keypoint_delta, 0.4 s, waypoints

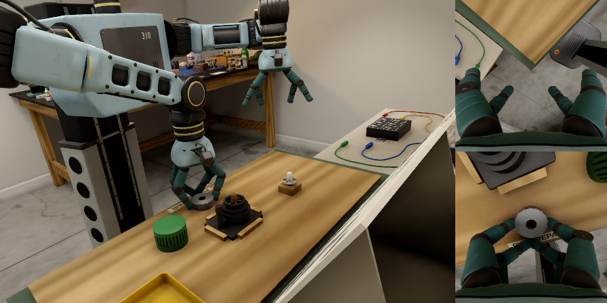R -94 323 570, 0 100 -1, -89 0 -46, 40, tips 19 -28 130, 19 29 131, -19 7 125, -19 -7 125. L 112 188 798, 0 100 -1, -100 0 5, 112, tips 19 83 123, 19 -82 123, -19 -39 131, -19 38 131. Base. Camera 346, -4 37 93, 100 10 0

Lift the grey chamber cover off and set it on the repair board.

R501501499505501502495501501t500498500i500502500m500502500r500498500 L500500500t500500500i500500500m500501500r500500500 B500500500
